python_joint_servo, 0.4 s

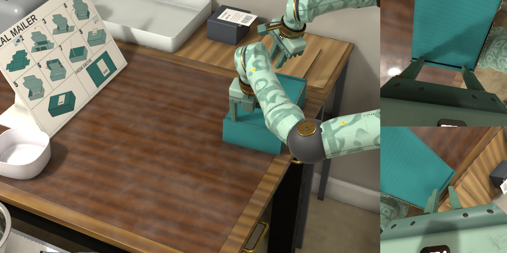R joints 91 14 -78 80 95 -116 41, 626 -76 137, 31 -14 -94, 80 -49 34, 24. L joints 82 30 -69 82 110 -107 -2, 591 151 91, 2 -16 -99, -99 -11 0, 91. Torso joints 214. Base. Camera 112 1336 1101, 38 -68 -63, -88 -48 -1
right.servo_j([1.588, 0.252, -1.363, 1.396, 1.659, -2.032, 0.723])
right.gripper.move(0.024)
left.servo_j([1.434, 0.529, -1.213, 1.424, 1.920, -1.873, -0.044])
left.gripper.move(0.091)
torso.move(0.214)
base.move(0.000, 0.000, 0.000)

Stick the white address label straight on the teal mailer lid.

right.servo_j([1.571, 0.361, -1.387, 1.369, 1.303, -1.862, 0.382])
right.gripper.move(0.033)
left.servo_j([1.422, 0.517, -1.216, 1.392, 1.921, -1.870, -0.064])
left.gripper.move(0.092)
